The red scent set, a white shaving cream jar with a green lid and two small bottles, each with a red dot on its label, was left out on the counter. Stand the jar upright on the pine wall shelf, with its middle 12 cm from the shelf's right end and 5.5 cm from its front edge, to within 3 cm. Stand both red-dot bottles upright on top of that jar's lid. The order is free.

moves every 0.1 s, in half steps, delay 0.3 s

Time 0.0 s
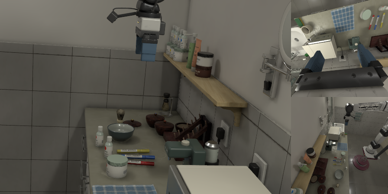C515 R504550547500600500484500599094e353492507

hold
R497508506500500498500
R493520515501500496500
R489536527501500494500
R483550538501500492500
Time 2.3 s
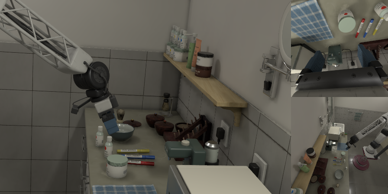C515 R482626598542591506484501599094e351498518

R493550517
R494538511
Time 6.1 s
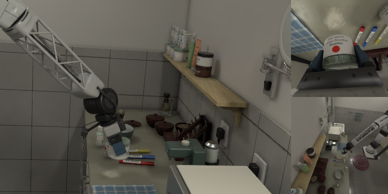C515 R491643609541591507484499599076e368504530

R561404511
R567410512
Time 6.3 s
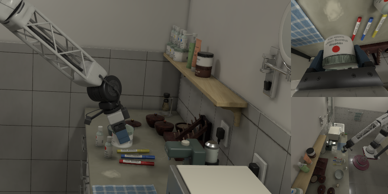C515 R495631609541591507484499599076e366503529

R571412512498500498500
R573414513
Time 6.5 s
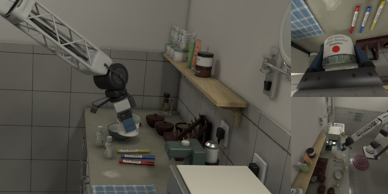C515 R499623610541591507484499599076e366502528

R575414511
R577420511
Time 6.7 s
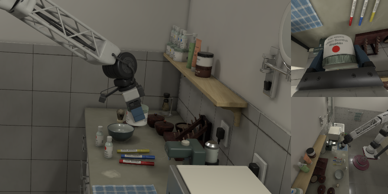C515 R508611612541591507484500599076e370502529

R579420514
R583426514
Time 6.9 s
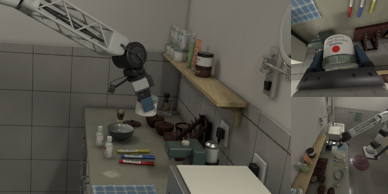C515 R516602613541591507484500599076e373502530

R589432515
R595440514
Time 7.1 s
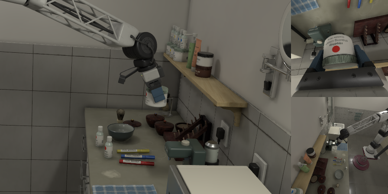C515 R525593614541591507484500599076e378504532

R599452515
R602466518
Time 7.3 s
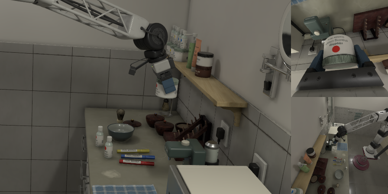C515 R534586616541591507484500599076e384506535

R606482518
R605496516
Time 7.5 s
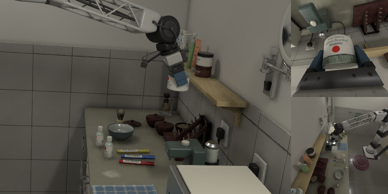C515 R544579617541591506484500599076e392509538

R593504514
R581508514
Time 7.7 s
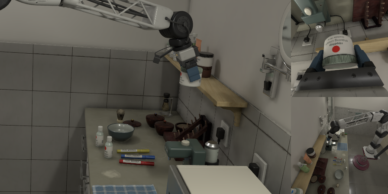C515 R555576619541591507484500599076e401514542

R565510511
R549516509
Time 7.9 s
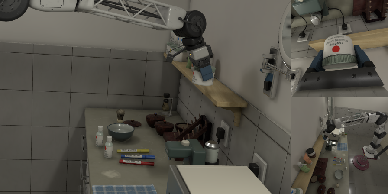C515 R566576621541591506484500599076e410520545

R534514506
R522512504
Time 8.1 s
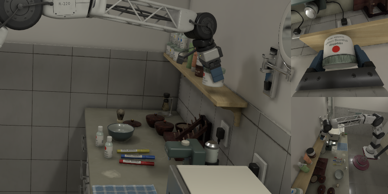C515 R575577622541591507484500599076e417524547

R510508502
hold
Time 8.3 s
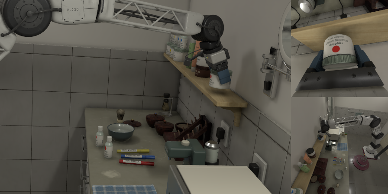C515 R579579623541591507484500599076e420527549

hold
hold
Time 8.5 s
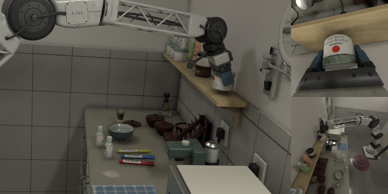C515 R581581623542591507484500599076e421528549

hold
R498502500
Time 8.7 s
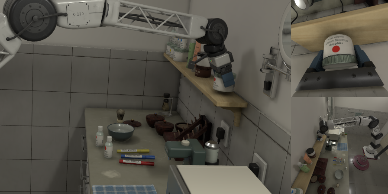C515 R581581623542591507484500599076e421528549

R498506500
R500508500
R500508500500502500500
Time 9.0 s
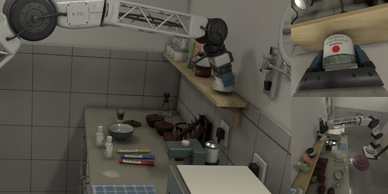C515 R581581623542591507484500599076e421528549

R500508500
R498508500
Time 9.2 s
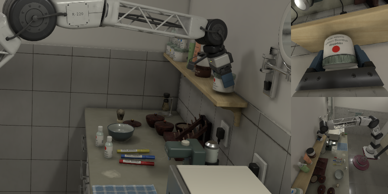C515 R581582623542591507484500599076e421528549

R498508500
R500506500
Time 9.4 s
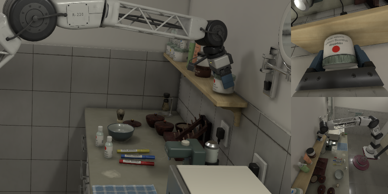C515 R581582623542591506484500599076e421528549

R500506500
R500498500
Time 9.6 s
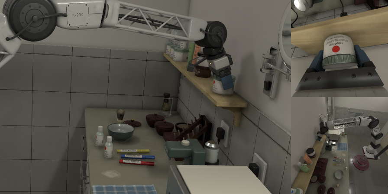C515 R581584623542591506485500599076e421528549

hold
hold
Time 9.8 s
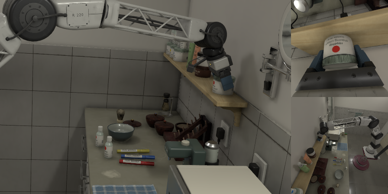C515 R581584623542591507485500599076e421528549

hold
hold
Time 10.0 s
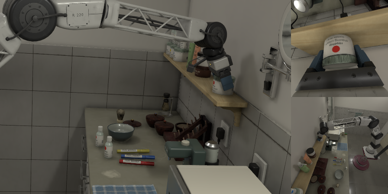C515 R581584623542591506485500599076e421528549

hold
R500500500500500500518
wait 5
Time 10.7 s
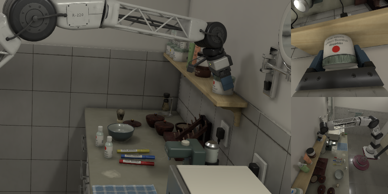C515 R581584623542591506485500599076e421528549

R496500499
R484496497
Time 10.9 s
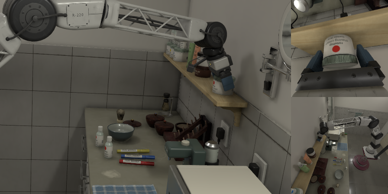C515 R581584623542591506485500599094e421528549

R466492494
R447488491
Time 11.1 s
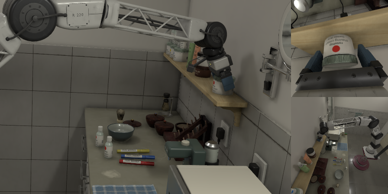C515 R581584623542591506485500599094e421528549

R429484488
R413478487
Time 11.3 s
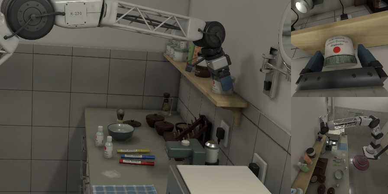C515 R579583623542591506485500599094e420527549

R400482489
R392492500
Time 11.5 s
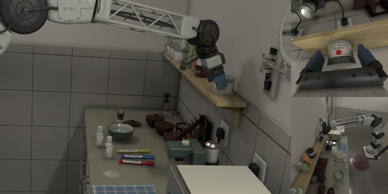C515 R570581622542591506484500599094e411521546

R390502511
R394516526
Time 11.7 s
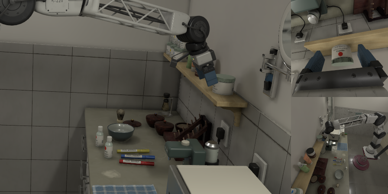C515 R560579620542590506485500599094e402515542

R398528537
R403536544
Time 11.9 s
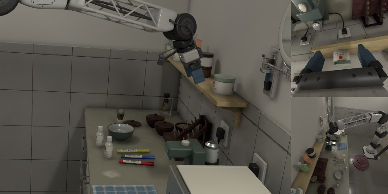C515 R548579621542590506484500599094e393510540

R407540547
R408540549
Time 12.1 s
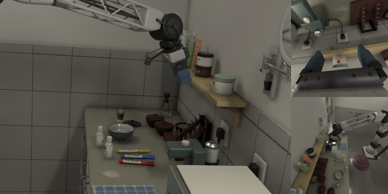C515 R537582625542590506485500599094e386508539

R408538549502498500500
R406540549
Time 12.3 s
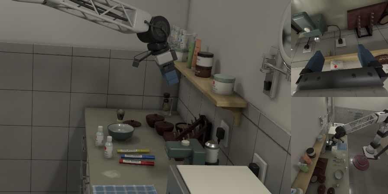C515 R529586629542591506485500599094e384507539

R406540549
R406540549
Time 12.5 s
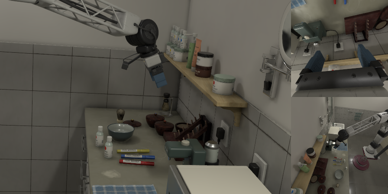C515 R517591636542590507484500599094e376505539

R408540549
R408538549
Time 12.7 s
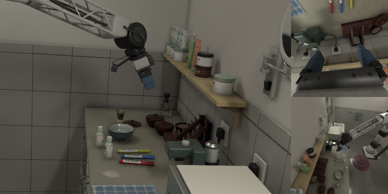C515 R507595641542590507484500599094e372504540

R407542547
R409548547
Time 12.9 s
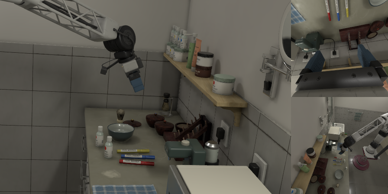C515 R497599646542590507484500599094e368504540

R413552546
R419560543
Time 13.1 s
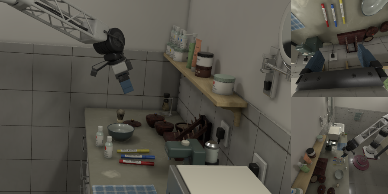C515 R487604651542590507484500599094e365504541

R424572540
R431578537
